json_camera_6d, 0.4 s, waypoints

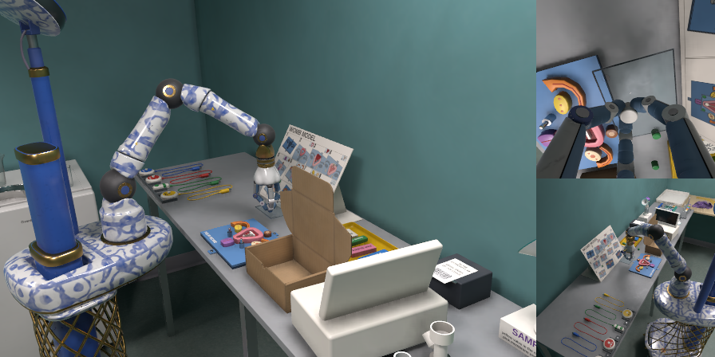R 3 96 1774, 6 94 34, 95 4 -30, 10, tips 0 -9 146, 13 8 146, -12 7 146. Base. Camera 1657, -5 -94 -34
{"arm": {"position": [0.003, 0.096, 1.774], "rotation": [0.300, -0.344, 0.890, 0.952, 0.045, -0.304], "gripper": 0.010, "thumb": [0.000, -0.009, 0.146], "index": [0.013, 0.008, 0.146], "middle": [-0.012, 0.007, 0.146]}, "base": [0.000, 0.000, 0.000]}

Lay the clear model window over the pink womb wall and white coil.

{"arm": {"position": [-0.064, 0.121, 1.693], "rotation": [0.308, -0.339, 0.889, 0.949, 0.050, -0.310], "gripper": 0.000, "thumb": [0.000, 0.003, 0.140], "index": [-0.003, -0.001, 0.137], "middle": [0.003, -0.002, 0.137]}, "base": [0.000, 0.000, 0.000]}
